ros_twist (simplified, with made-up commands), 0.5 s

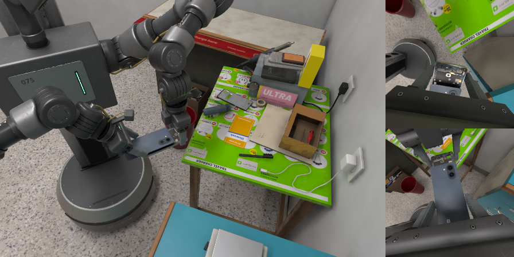R 402 183 184, -2 57 -82, 100 3 0, 72. L 397 319 163, 0 0 -100, 100 3 0, 73. Camera 905 121 818, -58 29 -76, 44 90 1

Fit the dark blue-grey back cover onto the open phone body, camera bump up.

right_twist: {linear: {x: 0.000, y: 0.004, z: -0.003}, angular: {x: 0.00, y: 0.00, z: 0.00}}
right_gripper: {position: 0.069}
left_twist: {linear: {x: 0.000, y: -0.001, z: 0.000}, angular: {x: 0.00, y: 0.00, z: 0.00}}
left_gripper: {position: 0.070}
